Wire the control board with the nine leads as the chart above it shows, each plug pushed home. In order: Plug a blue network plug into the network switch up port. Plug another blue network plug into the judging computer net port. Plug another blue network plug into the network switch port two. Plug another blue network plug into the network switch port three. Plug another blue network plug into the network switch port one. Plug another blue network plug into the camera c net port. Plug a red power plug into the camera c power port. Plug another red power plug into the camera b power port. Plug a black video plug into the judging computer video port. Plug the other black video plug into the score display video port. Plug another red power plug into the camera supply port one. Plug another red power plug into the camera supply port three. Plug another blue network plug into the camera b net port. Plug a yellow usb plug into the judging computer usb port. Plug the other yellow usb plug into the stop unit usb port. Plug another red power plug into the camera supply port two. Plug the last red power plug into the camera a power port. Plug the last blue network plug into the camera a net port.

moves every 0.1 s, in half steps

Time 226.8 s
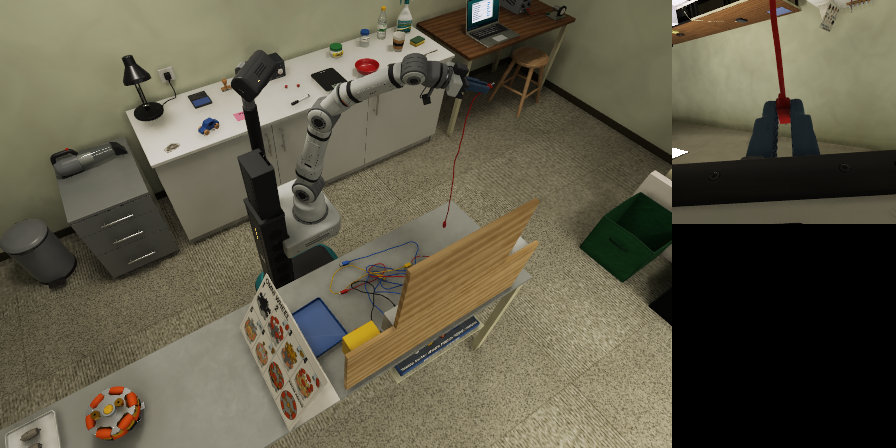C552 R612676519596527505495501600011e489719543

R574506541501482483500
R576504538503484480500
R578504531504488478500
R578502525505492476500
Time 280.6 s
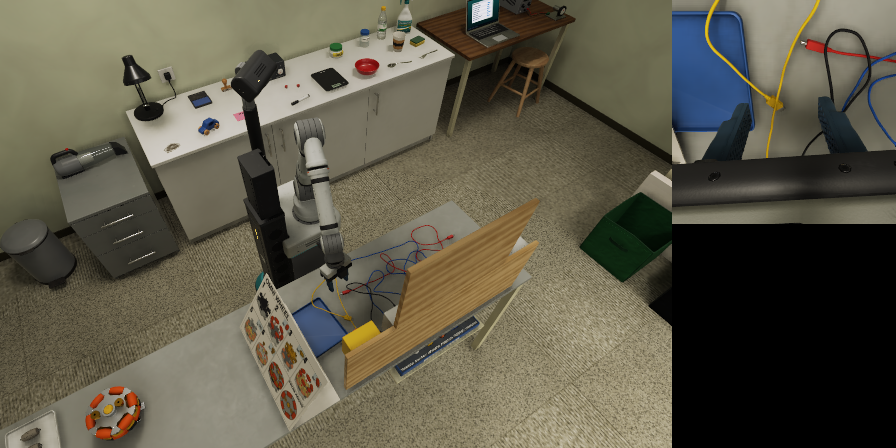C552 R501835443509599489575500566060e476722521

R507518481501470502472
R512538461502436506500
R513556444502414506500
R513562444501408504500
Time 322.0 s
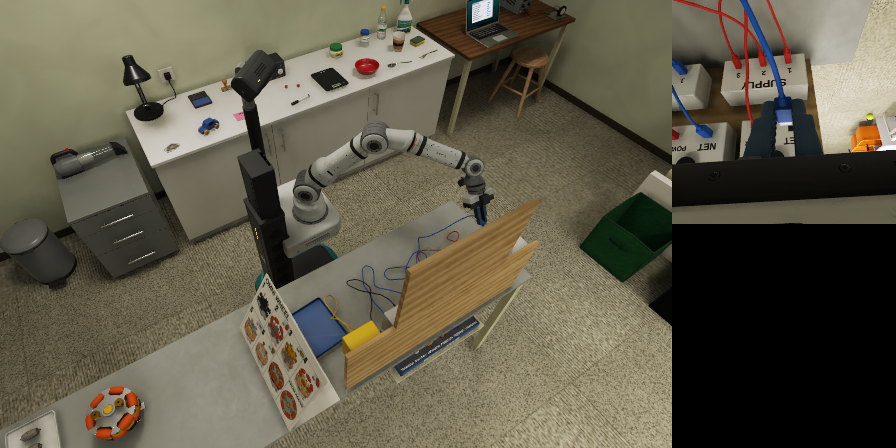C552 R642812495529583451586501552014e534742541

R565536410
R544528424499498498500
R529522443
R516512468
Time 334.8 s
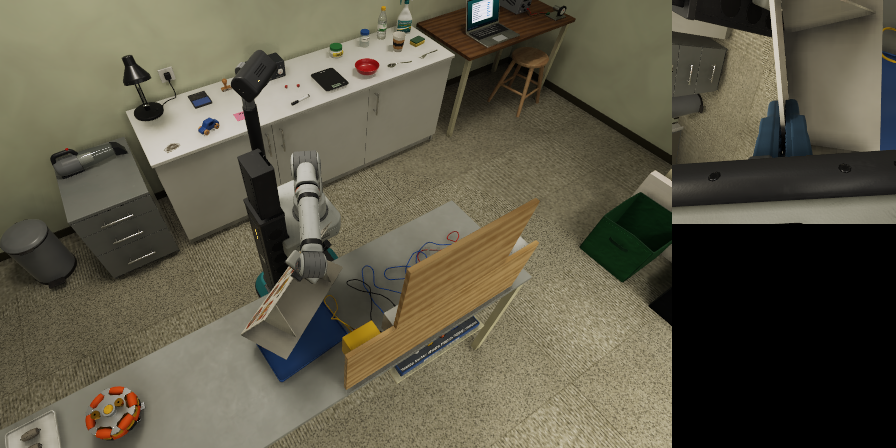C552 R469788433475584549576548457003e474734496

R577498557500540500500
R575498557501540502500
R575498557501538502500
R577500555501532502500
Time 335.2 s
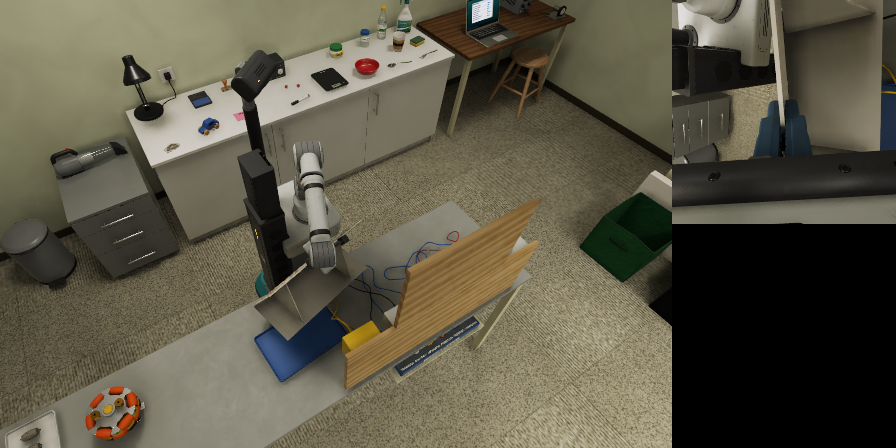C552 R484788444489584554561548437003e476730503

R578500552500522500500
R579500548500516500500
R580502545500510500500
R578500546502508501500
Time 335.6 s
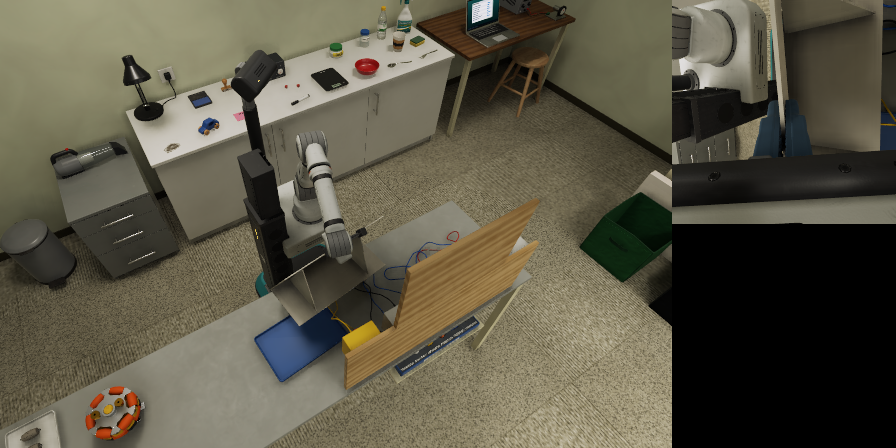C552 R500788454494584554554548431003e479726510

R578502546502508501500
R578502546500508500500
R576502546500508500500
R576500546500508500500
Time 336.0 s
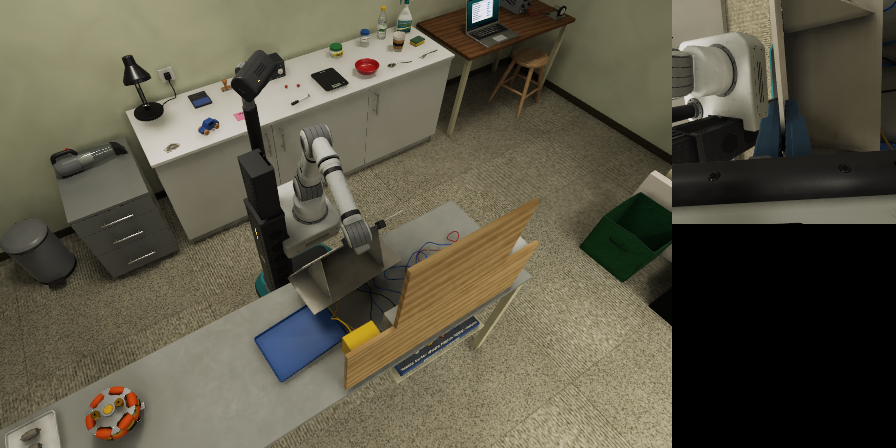C552 R515789464497584555550548428003e482724516

R576500544502508499500
R577502542502508499500
R580506531
R580514516501504502500
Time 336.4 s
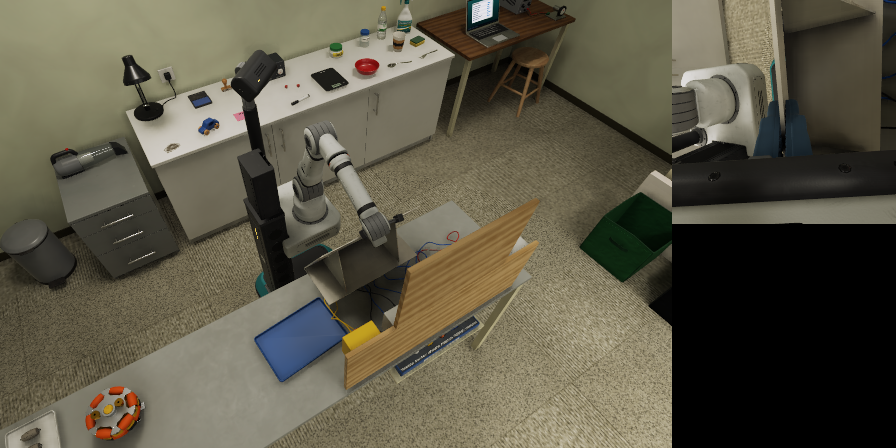C552 R531790471500584555547548426003e486724519

R577522492
R573528472502502499500
R567534459
R562540457
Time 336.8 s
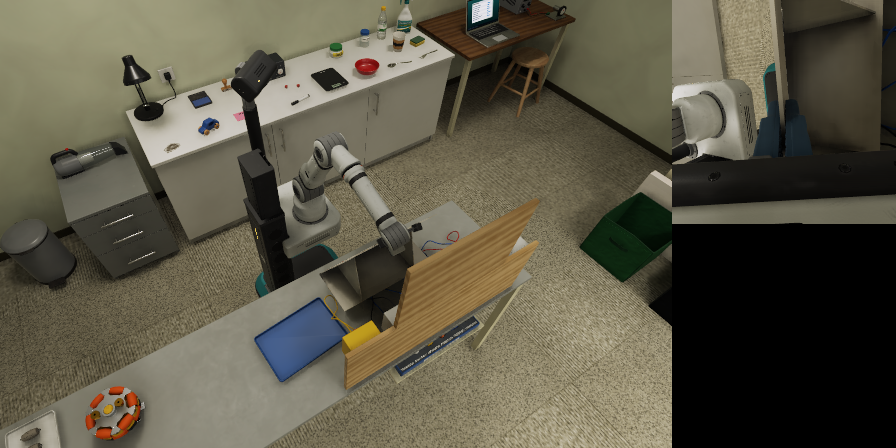C552 R546796466501583555546549426003e494729511

R551548454
R539552449
R526546455
R518534468
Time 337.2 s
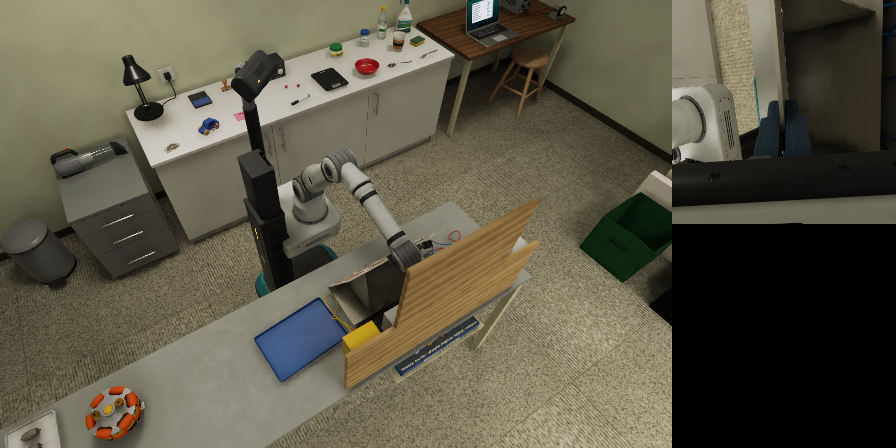C552 R553806456501583556546549426003e502738500

R509518483
hold
hold
hold
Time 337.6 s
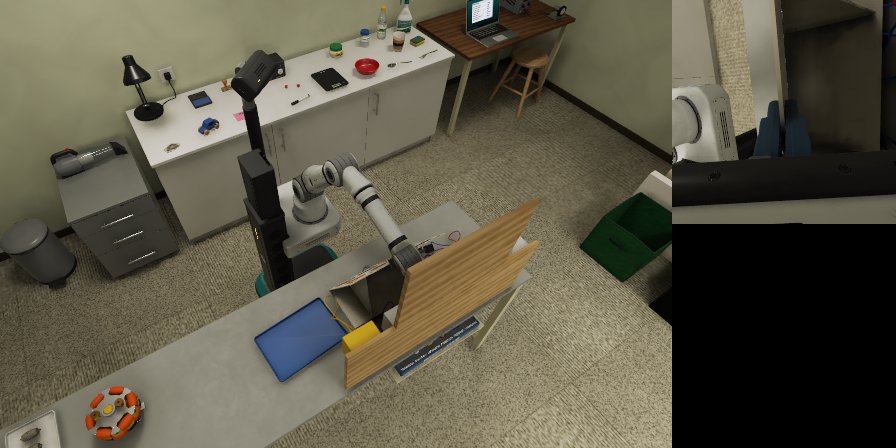C552 R554808455501583556546549426003e504740498

R500502500
R500506500
R500506500
R500506500500500500527
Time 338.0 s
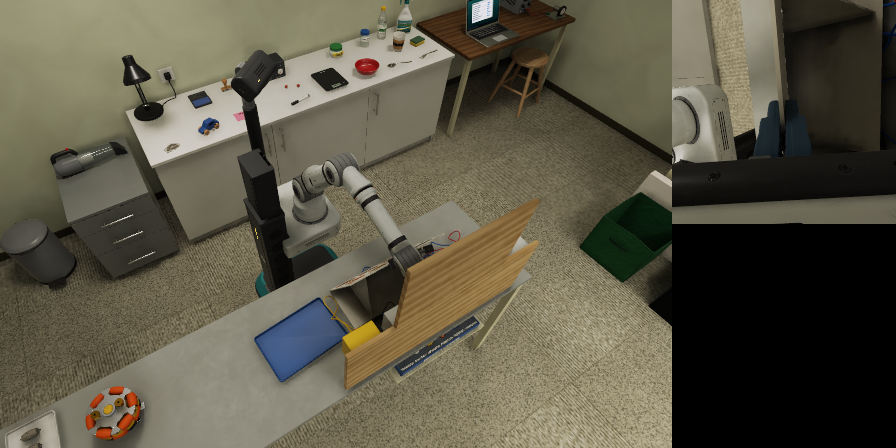C552 R554808455501583555546549426003e503740498

hold
hold
hold
hold
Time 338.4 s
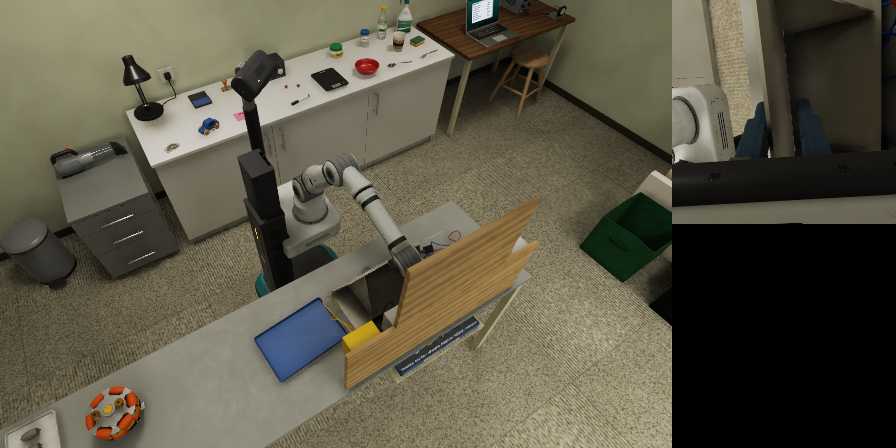C552 R554809455501583555546549426028e504740498

hold
R500500500500500500540
R500500500500500500540
R500500500500500500540
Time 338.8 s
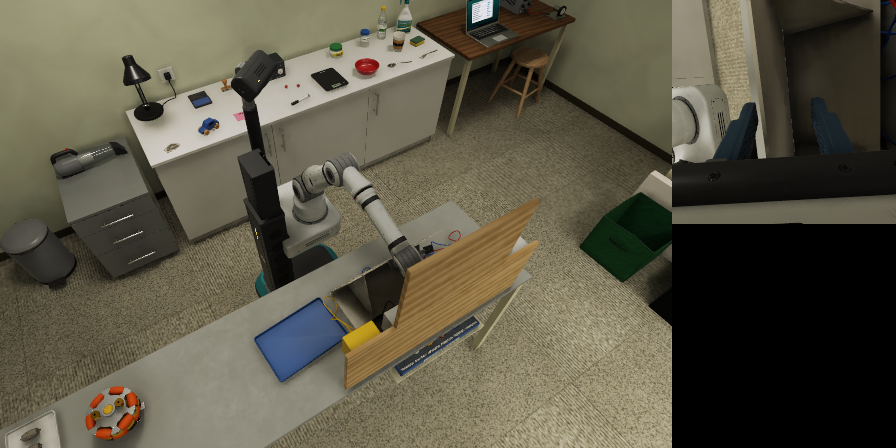C552 R554809455501583555546549426052e504740498

R500498500500500500532
hold
hold
hold
